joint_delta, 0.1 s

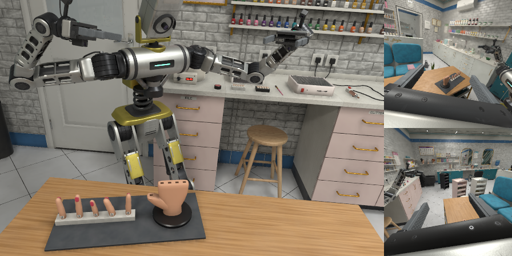R joints 112 121 -56 136 -36 49 -24, 264 -276 510, 76 64 -7, 64 -74 20, 96. L joints 65 52 -11 80 -50 86 -44, 469 277 498, 23 -97 -7, -97 -23 -7, 110. Torso joints 368. Base. Camera 1106 -602 651, -70 55 -45, 59 80 6

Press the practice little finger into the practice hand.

R462509489508460474516474 B500500500
